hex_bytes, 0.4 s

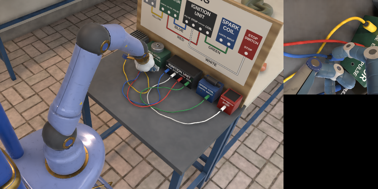R 76 891 1000, 20 84 50, 69 -49 54, 20, tips 0 28 100, 13 4 134, -11 4 133. Base. Camera 910, 4 73 68, 100 -5 0

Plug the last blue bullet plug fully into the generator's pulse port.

79D8E58017F17CD85EF72800800800800800800800800800800800800
